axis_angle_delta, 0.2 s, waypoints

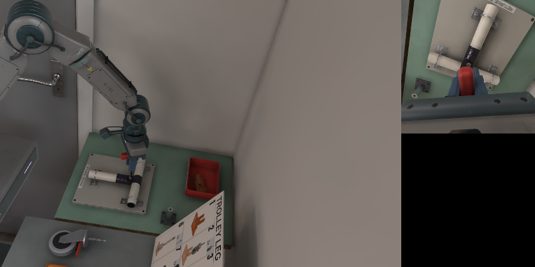R 487 175 106, 0 0 -100, -49 87 0, 17. Base. Camera 622 -705 1041, 5 76 -65, 98 10 19

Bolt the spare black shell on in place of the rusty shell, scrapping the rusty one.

position: 0.1 0.0 -0.4; rotation: 0.40 0.76 -0.52 0.2; gripper: 0.0
base: 0.0 0.0 0.0
